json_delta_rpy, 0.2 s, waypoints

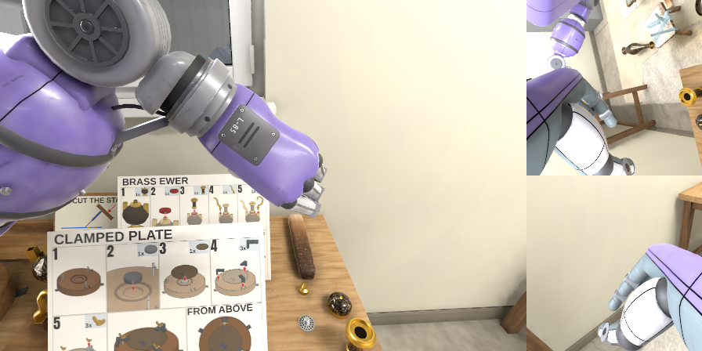R 295 -545 236, 56 37 -74, 49 -87 -7, 8, tips 15 30 124, 16 63 126, 6 43 74, -10 40 66. L 395 -103 427, 57 -49 -66, 78 58 25, 26, tips 15 -18 124, 15 -76 126, 7 -43 74, -10 -40 66. Base. Head -12 28. Camera 160 -19 579, 86 -18 -47, -21 -98 0

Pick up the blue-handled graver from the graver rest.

{"right": {"position": {"x": 0.5, "y": 0.3, "z": 0.0}, "thumb": {"thumb_x": 0.2, "thumb_y": 0.4, "thumb_z": -0.1}, "index": {"index_x": -0.1, "index_y": -0.2, "index_z": 0.0}, "middle": {"middle_x": -0.1, "middle_y": 0.0, "middle_z": -0.2}, "ring": {"ring_x": 0.0, "ring_y": 0.0, "ring_z": -0.7}}, "left": {"position": {"x": 0.7, "y": 0.3, "z": -0.2}, "thumb": {"thumb_x": 0.1, "thumb_y": -0.7, "thumb_z": 0.1}, "index": {"index_x": 0.0, "index_y": 0.2, "index_z": 0.0}, "middle": {"middle_x": 0.0, "middle_y": 0.0, "middle_z": 0.1}, "ring": {"ring_x": 0.0, "ring_y": -0.1, "ring_z": -0.5}}, "base": {"forward": 5.9, "left": -14.3, "turn_left": 1.1}, "head": {"pan": 0.1, "tilt": 0.0}}
